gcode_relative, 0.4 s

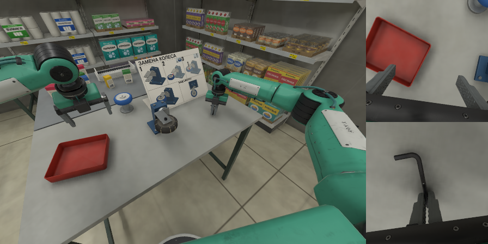R 703 -311 871, -9 7 -99, -55 -84 -1, 6. L 568 229 1051, 23 11 -97, 39 -92 -1, 110. Base. Camera 137 -17 1376, 71 -15 -69, -20 -98 0

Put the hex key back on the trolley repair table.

T1 G91 G1 X0.1 Y-0.3 Z-6.0 A0.0 B0.2 C0.1 S20.1
